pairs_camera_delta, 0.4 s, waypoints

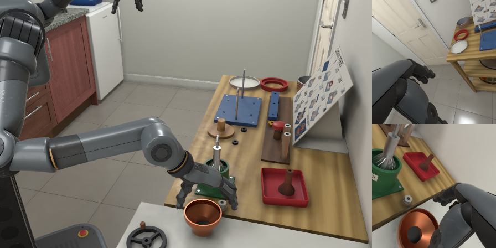R 48 193 882, 3 87 49, 98 -12 14, 96, tips 17 -18 119, 29 106 123, 6 111 122, -18 111 119. L -250 -488 1503, 1 87 50, -88 24 -40, 96, tips 17 13 122, 29 -106 123, 6 -107 125, -18 -107 121. Camera 705, -1 -87 -50

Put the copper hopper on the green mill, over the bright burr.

R: position x=-7 y=+1 z=+1 rotation rx=+1.2 ry=-0.4 rz=+0.5 thumb thumb_x=+0 thumb_y=+0 thumb_z=+0 index index_x=+1 index_y=+4 index_z=-2 middle middle_x=+0 middle_y=+1 middle_z=-1 ring ring_x=+0 ring_y=+0 ring_z=+0 | L: position x=+1 y=+0 z=+0
